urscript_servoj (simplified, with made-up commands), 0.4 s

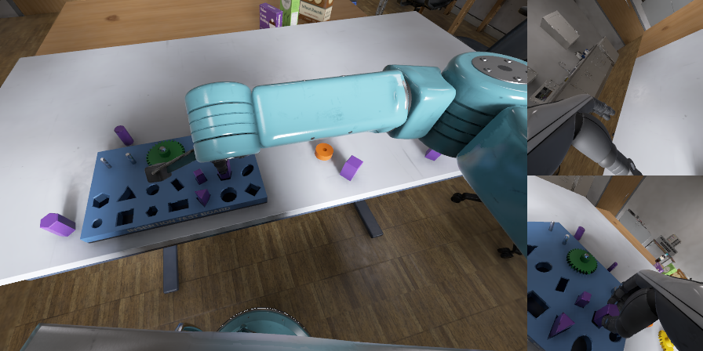R joints 98 2 -89 109 48 -90 87, 444 101 75, 2 1 -100, 95 32 2, 17, tips 15 30 124, 21 62 125, 4 63 125. L joints 120 96 -77 126 67 -114 79, 373 516 221, 0 0 -100, -44 -90 0, 96, tips 15 12 123, 21 -106 124, 4 -106 125. Torso joints 207. Camera 182 4 427, 55 3 -83, 5 -100 0
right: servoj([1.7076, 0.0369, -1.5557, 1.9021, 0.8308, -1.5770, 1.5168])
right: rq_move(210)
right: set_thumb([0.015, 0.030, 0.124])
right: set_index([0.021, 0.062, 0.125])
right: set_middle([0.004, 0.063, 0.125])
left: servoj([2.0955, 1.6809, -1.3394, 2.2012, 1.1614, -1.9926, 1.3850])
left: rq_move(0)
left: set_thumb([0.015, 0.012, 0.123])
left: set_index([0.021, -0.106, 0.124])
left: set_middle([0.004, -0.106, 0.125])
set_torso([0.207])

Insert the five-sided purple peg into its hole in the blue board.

right: servoj([1.6880, 0.0376, -1.5743, 1.8998, 0.8058, -1.5658, 1.5230])
right: rq_move(251)
right: set_thumb([0.016, 0.042, 0.121])
right: set_index([0.021, 0.055, 0.123])
right: set_middle([0.004, 0.058, 0.123])
